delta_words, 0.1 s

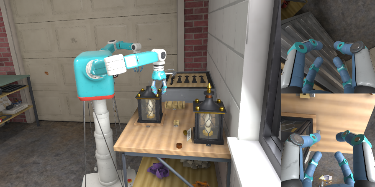R 88 387 1257, 0 100 1, -80 0 -61, 42, tips 0 -27 123, 28 0 124, 0 28 123, -28 0 124. L -50 409 2018, 0 100 1, -100 0 6, 33, tips 0 23 123, 23 0 123, 0 -23 123, -23 0 123. Base. Camera 645, -2 30 95, 100 6 0

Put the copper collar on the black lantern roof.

R right 20 down 17 near 47 tipaway 0 open 1t500499500i500500500m500501500r499500500 L right 0 open 1i501500500m500500500r500500500 B500500500
